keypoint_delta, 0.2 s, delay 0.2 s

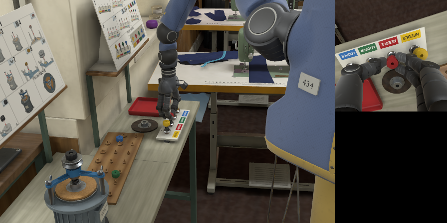R -22 857 1730, 0 100 0, -55 0 -84, 17, tips 0 -20 176, 15 19 178, -15 20 177. Base. Camera 936, -2 44 90, 100 4 0

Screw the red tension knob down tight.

R500499500502501473499501527t500523490i500483494m500484494 B500500500
